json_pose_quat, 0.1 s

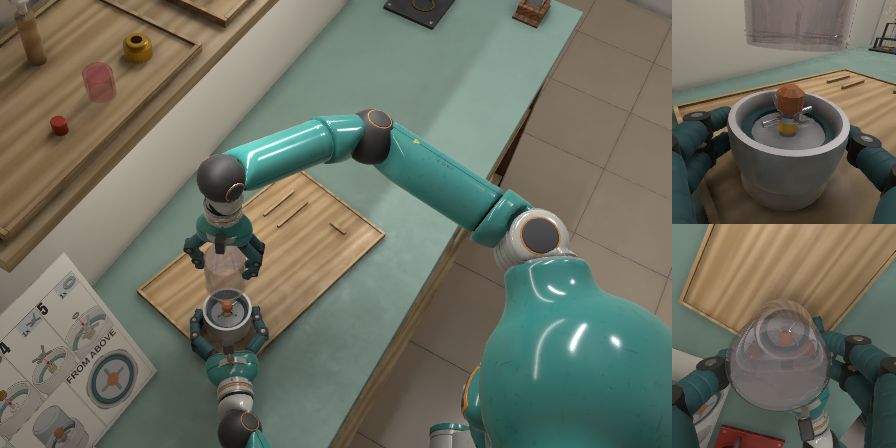R 595 -197 179, -1 2 -100, -100 1 1, 65, tips 0 -45 146, 12 37 147, -12 36 147. L 594 -164 52, 24 -96 -16, -97 -25 1, 84, tips 0 54 145, 12 -47 147, -12 -48 147. Base. Camera 460 494 1321, -3 -57 -82, -99 -7 9
{"right": {"position": [0.595, -0.197, 0.179], "rotation": [0.005, -0.703, 0.711, 0.011], "gripper": 0.065, "thumb": [0.000, -0.045, 0.146], "index": [0.012, 0.037, 0.147], "middle": [-0.012, 0.036, 0.147]}, "left": {"position": [0.594, -0.164, 0.052], "rotation": [0.399, 0.603, -0.467, 0.509], "gripper": 0.084, "thumb": [0.000, 0.054, 0.145], "index": [0.012, -0.047, 0.147], "middle": [-0.012, -0.048, 0.147]}, "base": [0.000, 0.000, 0.000]}

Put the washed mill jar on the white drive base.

{"right": {"position": [0.590, -0.181, 0.172], "rotation": [0.008, -0.795, 0.606, 0.013], "gripper": 0.050, "thumb": [0.000, -0.031, 0.144], "index": [0.012, 0.025, 0.146], "middle": [-0.012, 0.023, 0.145]}, "left": {"rotation": [0.400, 0.603, -0.466, 0.509], "gripper": 0.070, "thumb": [0.000, 0.025, 0.143], "index": [0.012, -0.027, 0.145], "middle": [-0.012, -0.025, 0.144]}}
